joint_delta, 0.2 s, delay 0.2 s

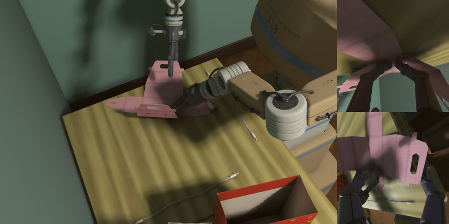R joints 118 48 -116 123 -46 0 -72, 410 -179 71, 27 42 -87, -47 -73 -50, 115, tips 0 -65 146, 0 66 146. L joints 91 6 -104 99 -42 -37 25, 461 -65 15, 53 -48 -70, 76 63 14, 6, tips 0 13 146, 0 -9 144. Torso joints 375. Base. Camera 740 626 960, -21 -57 -80, -90 43 -7

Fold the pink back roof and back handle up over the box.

R558415530434481577563498t500501500i500497501 L498498497496497501499512t500500500i500487505 T499 B500500500
